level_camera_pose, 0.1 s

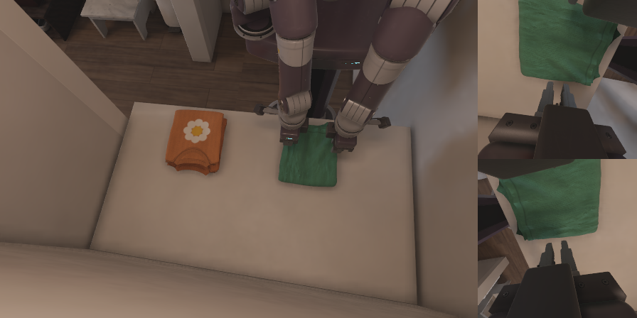R 72 818 357, 0 100 -1, -15 -1 -99, 17. L 211 817 328, 0 100 -1, 14 1 99, 18. Base. Camera 916, -9 94 34, 100 9 0
R518704339500600499485499401017 L553704332500600499514501599018 B500500500

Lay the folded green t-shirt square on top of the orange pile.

R520705339500600500485500401017 L554704334500600500514500599018
